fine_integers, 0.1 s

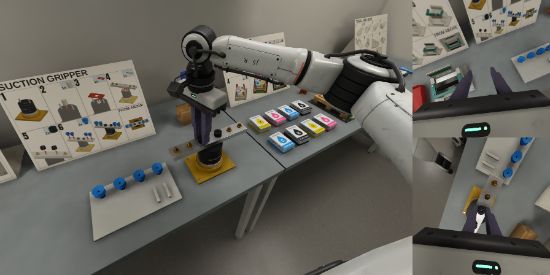R 525 -149 148, 0 0 -100, 90 44 0, 23. L 456 406 212, 54 -5 -84, -10 -100 0, 55. Base. Camera 147 -28 522, 68 -24 -69, -34 -94 0
52464,-14850,14810,-16637,-26624,-23,2254,45584,40613,21178,29833,-1463,8858,5480,0,0,0

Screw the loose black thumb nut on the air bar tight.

52447,-14629,14817,-22431,-21850,-1,1488,45598,40675,21158,29830,-1460,8858,5480,14,12,2
